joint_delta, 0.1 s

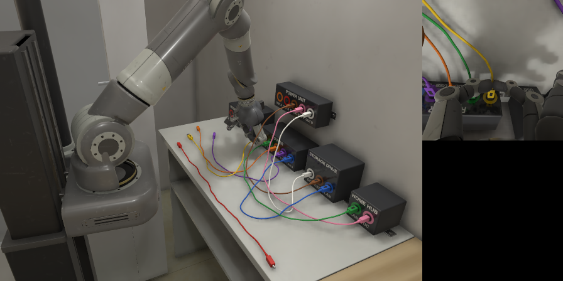R joints -12 44 33 102 -59 39 -39, 567 358 41, 24 10 -97, -24 97 4, 0, tips 0 -12 158, 30 126 156, 0 9 161, -30 126 156. Torso joints 704. Camera 123 -699 648, 22 85 -47, 97 -25 0

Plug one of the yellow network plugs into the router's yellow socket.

R502504500494500500494500t500503498i500500500m500494496r500500500
